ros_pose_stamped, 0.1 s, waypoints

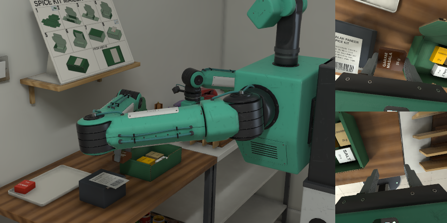R 505 -225 942, 0 -1 -100, 0 -100 1, 60. L 571 150 938, 15 1 -99, 10 -100 1, 58. Base. Camera -468 1474 1652, 51 -80 -31, -84 -54 1
right_pose: {position: {x: 0.5046, y: -0.2246, z: 0.9422}, orientation: {x: 1.000, y: 0.000, z: -0.002, w: 0.004}}
right_gripper: {position: 0.0596}
left_pose: {position: {x: 0.5709, y: 0.1505, z: 0.9380}, orientation: {x: -0.996, y: -0.048, z: -0.075, w: 0.000}}
left_gripper: {position: 0.0578}
base: {forward: 0.0000, left: 0.0000, turn_left: 0.000}

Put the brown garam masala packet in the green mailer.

right_pose: {position: {x: 0.5046, y: -0.2254, z: 0.9411}, orientation: {x: 1.000, y: 0.000, z: -0.002, w: 0.004}}
left_pose: {position: {x: 0.5477, y: 0.0759, z: 0.9280}, orientation: {x: -0.997, y: -0.010, z: -0.075, w: -0.001}}
left_gripper: {position: 0.0461}
